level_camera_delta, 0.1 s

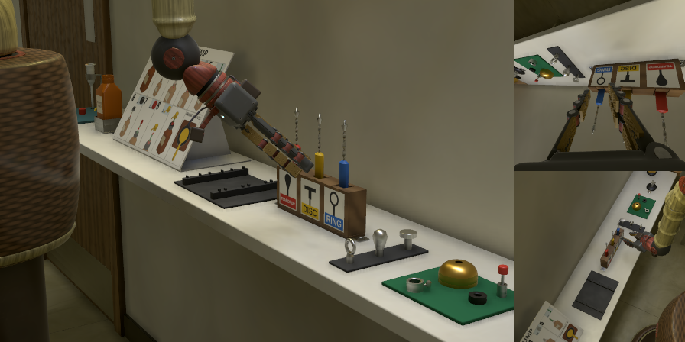R 68 347 1396, 74 67 0, -21 23 95, 38. Camera 482, 0 25 97, 100 1 0

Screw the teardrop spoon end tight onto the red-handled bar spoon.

R521500473491504517500
